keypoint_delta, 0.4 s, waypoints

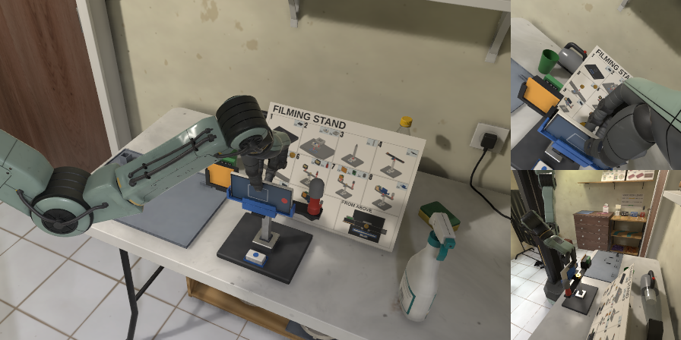R 21 594 725, 3 100 4, 38 -5 92, 6, tips 19 41 148, 31 66 150, 7 66 150, -13 52 67. Camera 862, 1 62 79, 100 -2 0

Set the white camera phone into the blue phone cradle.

R500493500496500489504499510t500493500i500509500m500509500r500499503
